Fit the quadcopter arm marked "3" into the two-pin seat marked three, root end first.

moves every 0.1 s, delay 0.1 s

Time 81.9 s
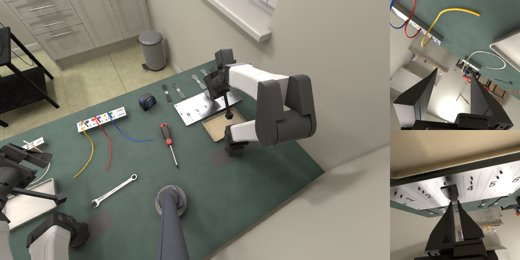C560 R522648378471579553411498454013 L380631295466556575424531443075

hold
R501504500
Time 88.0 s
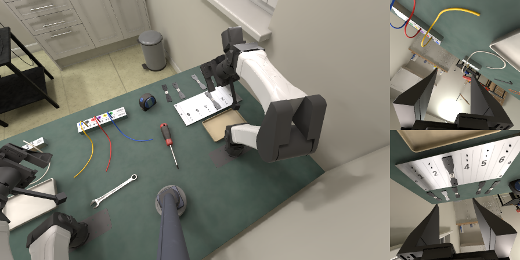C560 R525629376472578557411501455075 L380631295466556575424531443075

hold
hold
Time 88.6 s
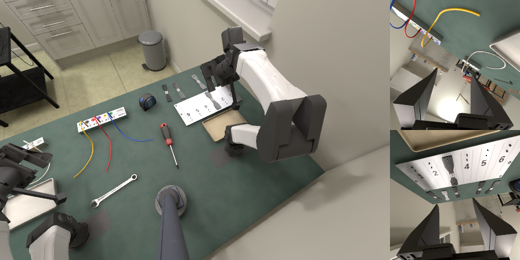C560 R525629376472578557411501455075 L380631295466556575424531443075

hold
hold
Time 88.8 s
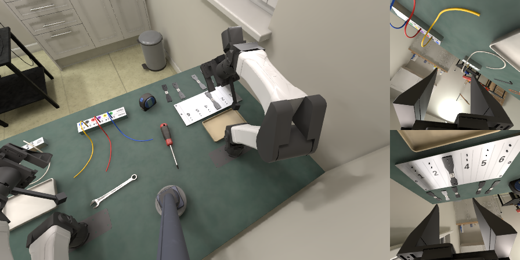C560 R525629376472578557411501455075 L380631295466556575424531443075

done
